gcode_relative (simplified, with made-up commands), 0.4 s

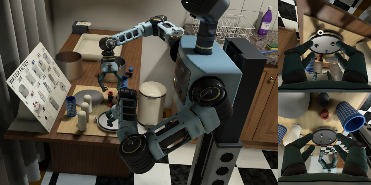R 373 -291 932, -9 40 -91, -100 -6 7, 55, tips 18 -36 131, 19 36 131, -19 36 131, -19 -36 131. L 342 -100 881, 10 -46 -88, 98 22 0, 56, tips 19 36 131, 19 -36 131, -19 -36 131, -19 36 131. Base. Camera 404 895 1681, -12 -83 -54, -99 10 7

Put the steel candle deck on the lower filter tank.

T1 G91 G1 X1.9 Y27.4 Z-40.5 A2.1 B-1.8 C5.2 S55.3
T2 G91 G1 X0.0 Y0.0 Z0.0 A0.0 B0.0 C0.0 S56.2
